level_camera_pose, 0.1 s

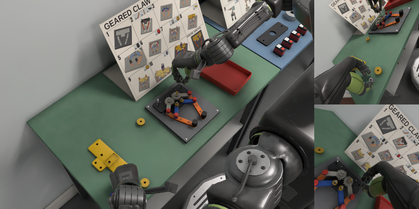R 89 843 692, -1 100 1, -82 -1 58, 6, tips 15 35 124, 24 55 125, 6 57 125, -10 43 56, -22 42 51. L -66 876 314, 2 100 0, 25 -1 -97, 24, tips 15 -27 124, 24 -66 126, 6 -67 125, -10 -40 66, -22 -39 60. Base. Camera 915, 0 82 57, 100 0 0
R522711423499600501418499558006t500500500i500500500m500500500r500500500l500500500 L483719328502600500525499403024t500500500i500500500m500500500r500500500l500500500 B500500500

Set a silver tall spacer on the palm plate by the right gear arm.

R522712423499600501418499558000t502515495i497492497m500493497
